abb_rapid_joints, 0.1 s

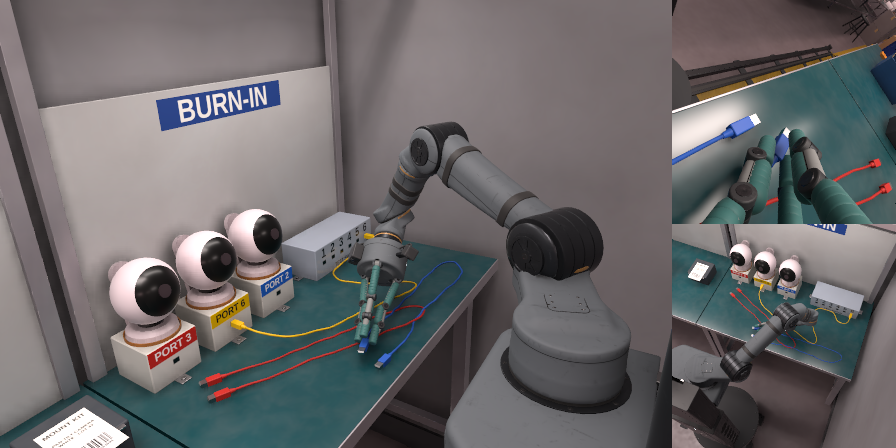R joints 70 -42 62 86 -110 -100 143, 420 -102 46, -23 83 -51, -15 49 86, 16. Torso joints 695. Base. Camera -14 594 593, 54 -76 -36, -83 -56 -5
MoveAbsJ [69.7,-41.5,62.3,85.7,-110.3,-100.3,142.9], vmax, fine, tool0;
g_MoveTo 16.4;
Set_torso [695.2];
Set_base [0.0,0.0,0.0];

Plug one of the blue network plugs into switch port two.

MoveAbsJ [69.2,-40.8,61.7,85.8,-109.9,-101.6,143.9], vmax, fine, tool0;
g_MoveTo 7.8;
Set_base [0.0,-0.1,0.0];
